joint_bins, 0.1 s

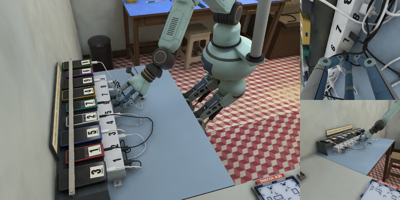R joints -36 41 90 81 -25 126, 599 356 38, 73 10 -68, -69 9 -72, 6, tips 0 -19 148, 7 0 144, -8 0 145. Torso joints 203. Base. Camera 655 1061 672, -18 -73 -66, -97 25 0

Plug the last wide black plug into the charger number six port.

128 129 127 128 128 128 24 128 128 128 128 128 128 128 128 128 128 128 128 128
